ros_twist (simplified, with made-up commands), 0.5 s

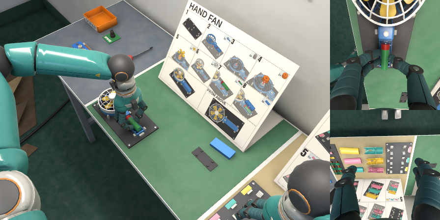R 423 -118 214, 0 0 -100, 0 100 0, 126, tips 0 -75 146, 12 74 147, -12 74 147. L 451 399 39, 0 0 -100, 100 -5 0, 13, tips 0 15 145, 12 -15 146, -12 -15 147. Base. Camera 190 -123 814, 37 49 -79, 76 -65 -5

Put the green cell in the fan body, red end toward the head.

right_twist: {linear: {x: 0.000, y: 0.000, z: 0.000}, angular: {x: 0.00, y: 0.00, z: 0.00}}
right_gripper: {position: 0.126}
right_thumb: {thumb_x: 0.000, thumb_y: 0.000, thumb_z: 0.000}
right_index: {index_x: 0.000, index_y: 0.000, index_z: 0.000}
right_middle: {middle_x: 0.000, middle_y: 0.000, middle_z: 0.000}
left_twist: {linear: {x: -0.001, y: 0.000, z: -0.009}, angular: {x: 0.00, y: 0.00, z: 0.00}}
left_gripper: {position: 0.000}
left_thumb: {thumb_x: 0.000, thumb_y: 0.004, thumb_z: 0.002}
left_index: {index_x: 0.000, index_y: -0.003, index_z: 0.001}
left_middle: {middle_x: 0.000, middle_y: -0.003, middle_z: 0.000}
cmd_vel: {linear: {x: 0.000, y: 0.000}, angular: {z: 0.000}}
